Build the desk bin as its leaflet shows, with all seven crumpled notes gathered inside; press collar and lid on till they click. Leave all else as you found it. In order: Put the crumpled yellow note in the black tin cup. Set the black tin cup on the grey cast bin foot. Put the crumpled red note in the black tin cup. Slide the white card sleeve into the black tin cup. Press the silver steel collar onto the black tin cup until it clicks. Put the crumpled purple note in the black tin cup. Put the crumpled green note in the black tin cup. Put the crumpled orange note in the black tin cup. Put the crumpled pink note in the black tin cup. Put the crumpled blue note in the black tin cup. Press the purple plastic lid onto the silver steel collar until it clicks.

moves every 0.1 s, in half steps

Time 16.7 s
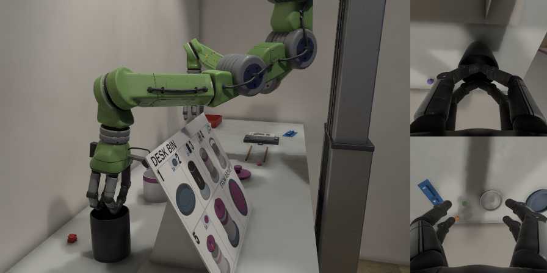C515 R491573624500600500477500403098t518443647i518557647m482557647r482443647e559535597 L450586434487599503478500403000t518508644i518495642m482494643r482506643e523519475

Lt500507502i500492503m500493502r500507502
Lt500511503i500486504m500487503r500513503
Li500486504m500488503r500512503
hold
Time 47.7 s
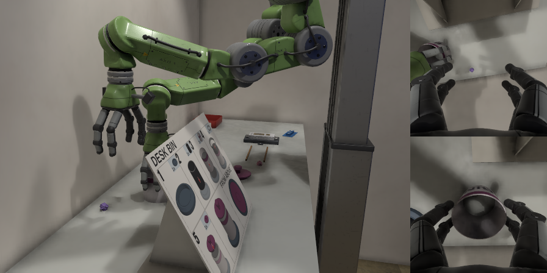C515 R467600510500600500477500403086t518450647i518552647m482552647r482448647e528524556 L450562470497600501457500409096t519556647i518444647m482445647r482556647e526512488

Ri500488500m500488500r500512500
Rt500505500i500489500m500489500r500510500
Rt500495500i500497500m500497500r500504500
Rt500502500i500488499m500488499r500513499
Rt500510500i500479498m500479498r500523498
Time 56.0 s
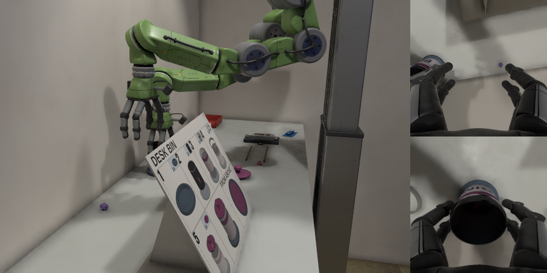C515 R465596564500600500477500403087t519447647i518551647m482551647r482448647e533525600 L458562506497600501457500409096t519556647i518444647m482445647r482556647e534512524

Rt500501500m500501500
R502486501
R502466501
R502446501
R504434502
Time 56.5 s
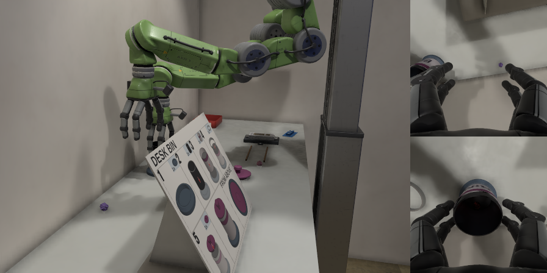C515 R465591564500600500477500403087t519448647i518552647m482552647r482448647e533525600 L458562506497600501457500409096t519556647i518444647m482445647r482556647e534512524

R504434502
R504448502
R502468501
R502484501
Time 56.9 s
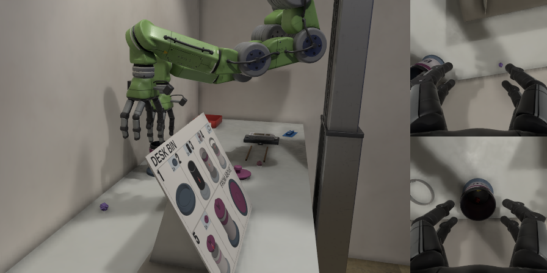C515 R465580564499600500477499403087t519448647i518552647m482552647r482448647e533524600 L458562506497600501457500409096t519556647i518444647m482445647r482556647e534512524

hold
hold
hold
R503496525t500496500i500504500m500504500r500496500
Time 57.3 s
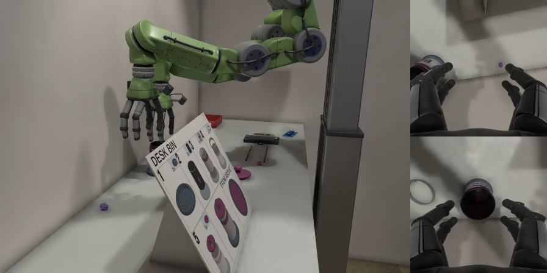C515 R465579564500600500477500403087t519448647i518552647m482552647r482448647e533524600 L458562506497600501457500409096t519556647i518444647m482445647r482556647e534512524

R503494551
R505494578
R509494594
R519496603i500501500m500501500r500499500
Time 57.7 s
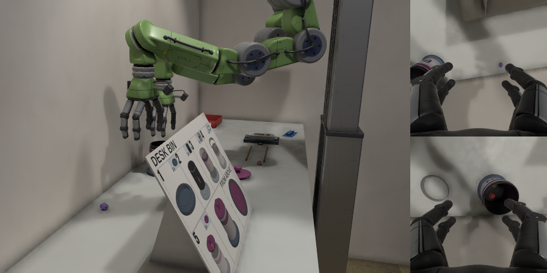C515 R465578580500600499477499403094t519445647i518555647m482555647r482445647e536528607 L458562506497600501457500409096t519556647i518444647m482445647r482556647e534512524

R526500601
R531518593 L504498502
R534538585
R536560575
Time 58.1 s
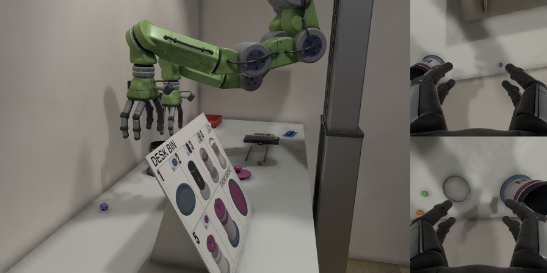C515 R471583599500600499477499403095t519445647i518556647m482556647r482444647e544535617 L458562506497600501457500409096t519556647i518444647m482445647r482556647e534512524

R535572568
R534574559
R535566553
R528550542
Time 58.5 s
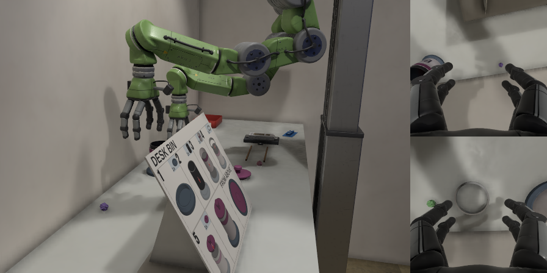C515 R478598611500600499477500403095t519445647i518556647m482556647r482444647e553540622 L458562506497600501457500409096t519556647i518444647m482445647r482556647e534512524

R520536530
R511518515
hold
hold
hold
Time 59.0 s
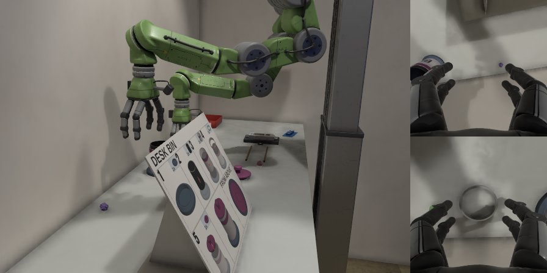C515 R480602613500600500477500403095t519445647i518556647m482556647r482444647e556542623 L458562506497600501458500409096t519556647i518444647m482445647r482556647e534512524

R501518503
R501538503
R501544503
R502536501
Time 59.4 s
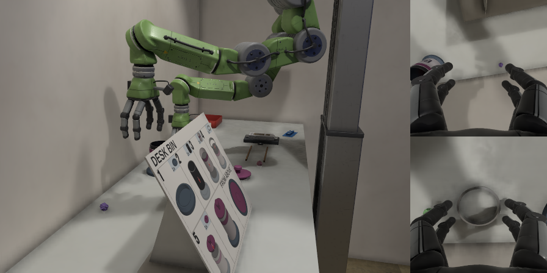C515 R479608614500600500477500403095t519445647i518556647m482556647r482444647e556542623 L458562506497600501457500409096t519556647i518444647m482445647r482556647e534512524

R502522501
hold
hold
R504498502t500503500i500497500m500498500r500502500
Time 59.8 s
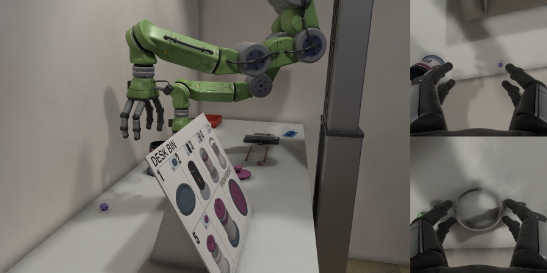C515 R479611614500600500477500403095t519445647i518556647m482556647r482444647e556542623 L458562506497600501457500409096t519556647i518444647m482445647r482556647e534512524

Rt500509500i500492500m500492500r500508500
Rt500512500i500488500m500488500r500512500
Ri500488500m500488500r500512500
Rt500498500i500495500m500496500r500504500
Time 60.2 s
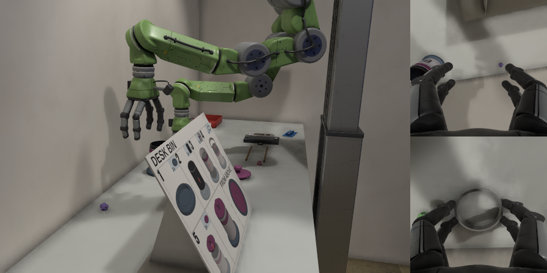C515 R479611614500600500477500403083t519450647i518549647m482549647r482451647e556542623 L458562506497600501457500409096t519556647i518444647m482445647r482556647e534512524

Rt500507501i500484500m500484500r500515500
Rt500516499i500472497m500473497r500527497
Rt500520498i500470496m500470496r500531496
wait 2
R499474497
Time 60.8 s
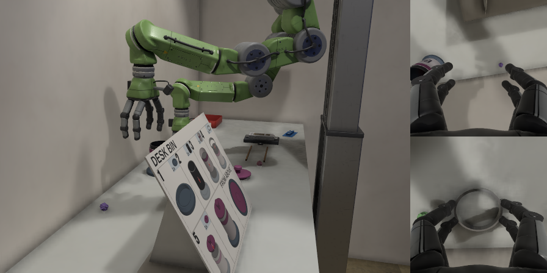C515 R479611614500600500477500403079t519452647i518547647m482547647r482451647e556542623 L458562506497600501457500409096t519556647i518444647m482445647r482556647e534512524

R494446489
R480424470
R468416450
R463410437
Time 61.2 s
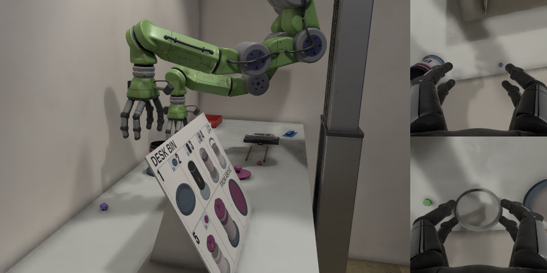C515 R474595606499600500477500403079t519452647i518547647m482547647r482451647e552540621 L458562506497600501458500409096t519556647i518444647m482445647r482556647e534512524

R463412431
R468418424
R472428415
R477452402
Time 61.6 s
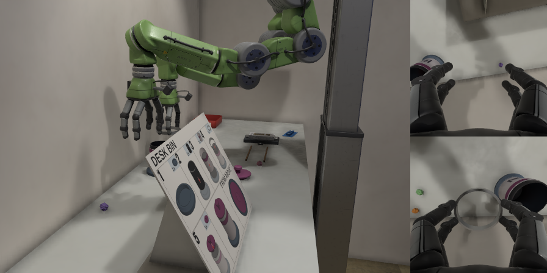C515 R468579590500600500477500403079t519452647i518547647m482547647r482451647e541533614 L458562506497600501457500409096t519556647i518444647m482445647r482556647e534512524

R480476395
R485492393
R490500397
R496512425
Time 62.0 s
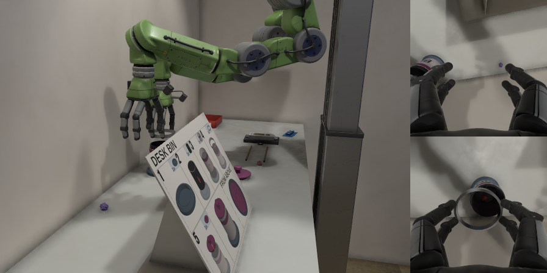C515 R465578570500600501477501403079t519452647i518547647m482547647r482451647e534525603 L458562506497600501458500409096t519556647i518444647m482445647r482556647e534512524

R501522460
R503518486
hold
hold
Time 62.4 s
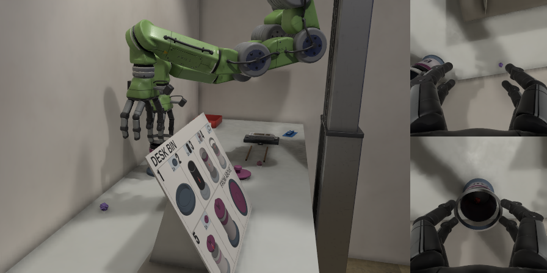C515 R465581564500600500477500403079t519452647i518547647m482547647r482451647e533524600 L458562506497600501457500409096t519556647i518444647m482445647r482556647e534512524

hold
R502508501
R503518499
R504518502
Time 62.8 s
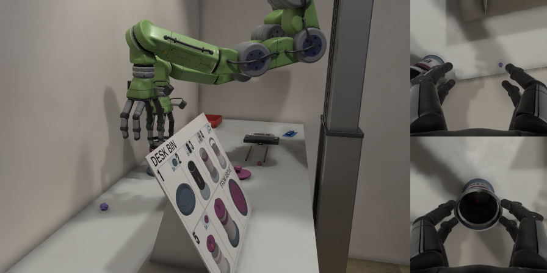C515 R465584564500600500477500403079t519452647i518547647m482547647r482451647e533524600 L458562506497600501457500409096t519556647i518444647m482445647r482556647e534512524

R504510502
R503506503
R504506502
R504508502
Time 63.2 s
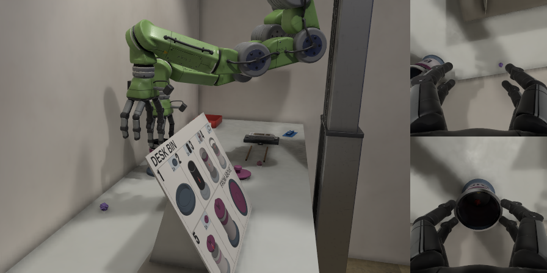C515 R465586564500600500477500403079t519452647i518547647m482547647r482451647e533525600 L458562506497600501457500409096t519556647i518444647m482445647r482556647e534512524

R502512501
R502512501
R502510501
R503508503
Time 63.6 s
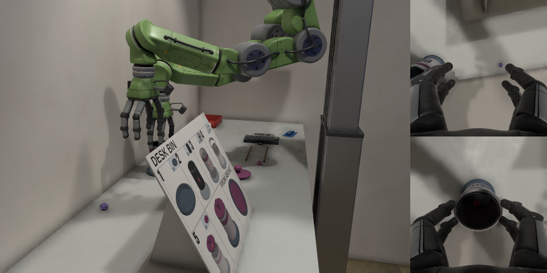C515 R465587564500600500477500403079t519451647i518547647m482547647r482451646e533525600 L458562506497600501457500409096t519556647i518444647m482445647r482556647e534512524

R503508503
hold
hold
R503504503
R503500503t499514499i501478498m501479498r501523498
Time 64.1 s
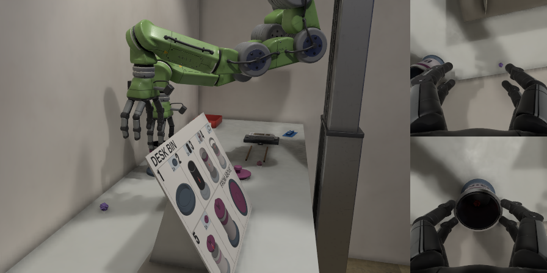C515 R465587564500600500477500403079t519451647i518547647m482547647r482451646e533524600 L458562506497600501457500409096t519556647i518444647m482445647r482556647e534512524

R503498503t500505500i500493500m500493500r500508500
Rt500499500i500501500m500501500r500499500
Rt500499500i500501500m500501500r500499500
Rt500498500i500501500m500501500r500498500
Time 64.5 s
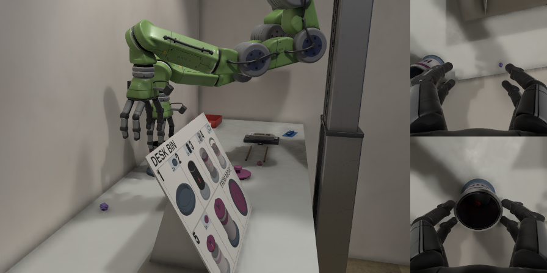C515 R465587564500600500477500403084t519449647i518550647m482550647r482449646e533525600 L458562506497600501457500409096t519556647i518444647m482445647r482556647e534512524

Rt500498500i500501500m500501500r500498500
R504500502t500496500i500503500m500504500r500496500
Ri500504500r500497500
Rt500498500i500503500r500499500
hold
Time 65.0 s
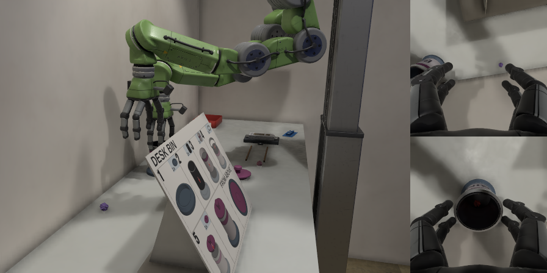C515 R465588564500600500477500403091t518446647i518553647m482553647r482446646e533525600 L458562506497600501457500409096t519556647i518444647m482445647r482556647e534512524

Rt499501500
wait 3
R502480501
R502464501
R504458502
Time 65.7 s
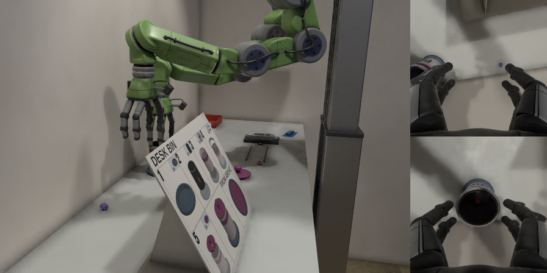C515 R465584564500600500477500403091t518446647i518553647m482553647r482446646e533525600 L458562506497600501457500409096t519556647i518444647m482445647r482556647e534512524

R504466502
R504480502
hold
hold
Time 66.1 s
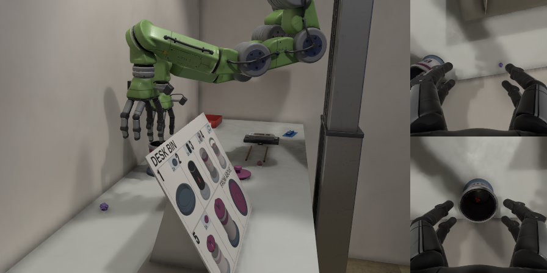C515 R465580564500600500477500403091t518446647i518553647m482553647r482446646e533524600 L458562506497600501457500409096t519556647i518444647m482445647r482556647e534512524

R501498503
hold
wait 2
R503498503
hold
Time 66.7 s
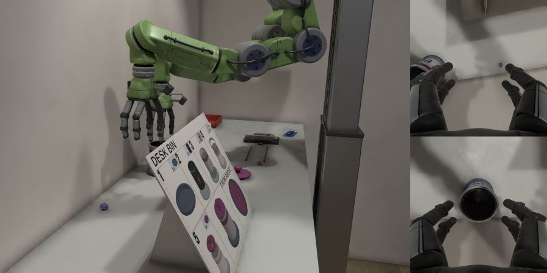C515 R465580564500600500477500403091t518446647i518553647m482553647r482446646e533524600 L458562506497600501457500409096t519556647i518444647m482445647r482556647e534512524

hold
hold
R508490523t500506500i500494500m500494500r500506500 L492516493t500493500i500505500m500505500r500495500
R514482546501500503500t500511500i500489500m500489500r500512500 L483534482t500487500i500510500m500510500r500490500
R517484574500500504500t500511500i500488500m500488500r500512500 L473554472t500488500i500511500m500511500r500489500
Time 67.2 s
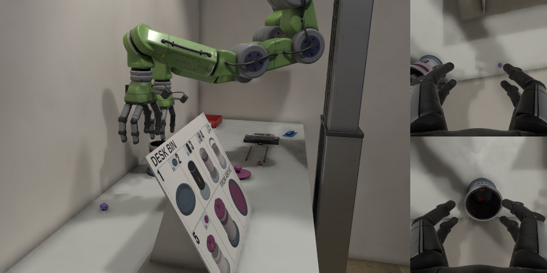C515 R465578567500600500477500403084t518450647i518550647m482550647r482449646e535526603 L457564505497600501457500409089t519552647i518447647m482447647r482554647e532513523

R519494592502500505500t500507500i500488500m500488500r500512500 L465566464i500511500m500511500r500489500
R523508602503500503500t500504500i500488500m500488500r500512500 L460576460500500504500t500497500i500511500m500512500r500489500
R523518602503500503500t500504500i500488500m500488500r500512500 L460576460t500497500i500512500m500512500r500488500
R522526604503500503500t500507500i500488500m500488500r500512500 L461578458t500495500i500512500m500512500r500488500
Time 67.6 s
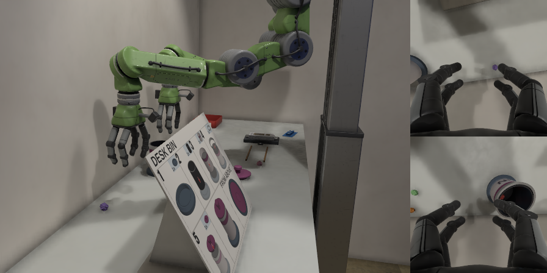C515 R469579588496600501477499403057t518460647i518534647m482534647r482466647e543533613 L448580496497600502457501410063t519542647i518463647m482463647r482538647e524518519

R522530604503500503500t500512500i500495500m500495500r500505500 L459578457t500491500i500512500m500512500r500488500
R523532602503500503500t500512500i500495500m500495500r500505500 L460572460t500488500i500506500m500505500r500494500
R522532600502500505500t500501499i500496499m500496499r500504499 L465564464t500488500i500506500m500505500r500494500
R522532600502500505500t500506498i500485496m500485496r500515496 L475550472t500499500i500505499m500505499r500495499
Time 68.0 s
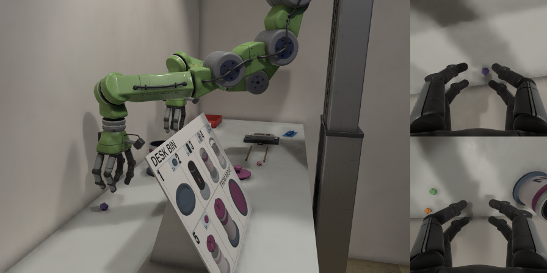C515 R473585609492600501477500403038t518472646i518526646m482526646r482474646e552539621 L440596488497600502457501410040t519529647i518473647m482473647r482528647e513518513

R524532600502500505500t500501500i500499500m500499500r500501500 L482536480t500496498i500511497m500511497r500488497
R524530596t500509499i500492498m500493498r500507498 L491516490500500504500t500499500i500501500m500501500r500499500
R520528588503500503500t500499501i500506502m500505502r500494502 Lt500494499i500504499m500503499r500496499
R515520569503500503500t500501500i500499500m500499500r500501500 Lt500500501i500496501m500496501r500504501
